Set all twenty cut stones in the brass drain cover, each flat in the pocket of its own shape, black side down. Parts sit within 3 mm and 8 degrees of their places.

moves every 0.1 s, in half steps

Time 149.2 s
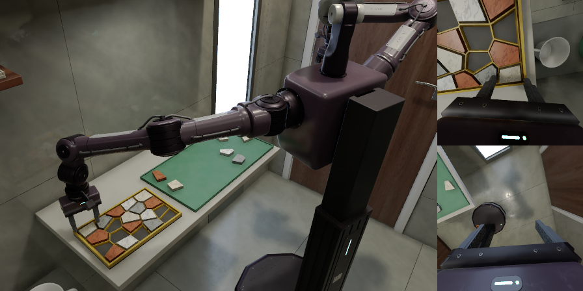C535 R622650615500600500583500556110e680571566 L401717452500600500419500442061e471625445

L518478522500516500500
L530484538500526500500
L539488554500536500500
L550490570500548500500
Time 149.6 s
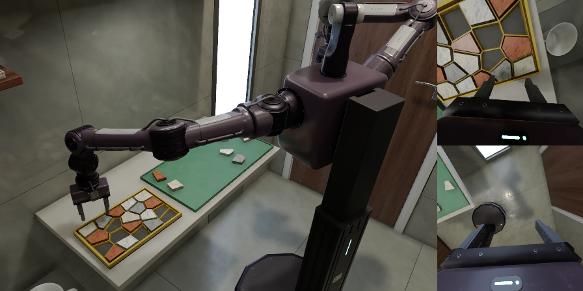C535 R622650615500600500583500556110e680571566 L407715462500600500407500462066e474624439

L558494582500558500500
L565496589500562500500
L569498594500564498500
L568498596500566498500
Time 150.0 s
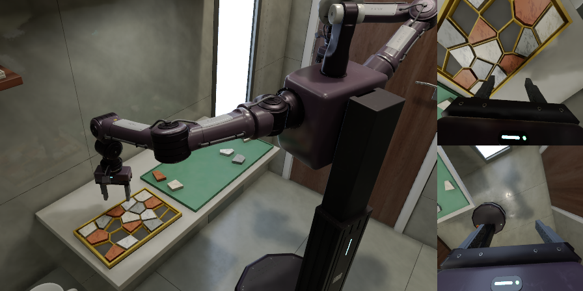C535 R622650615500600500583500556110e679571566 L421714482500600500400500510066e475624437

L568498596500568500500
L568498596500566500500
L568500596500566498500e481494537
L567502591502564498500e480492543
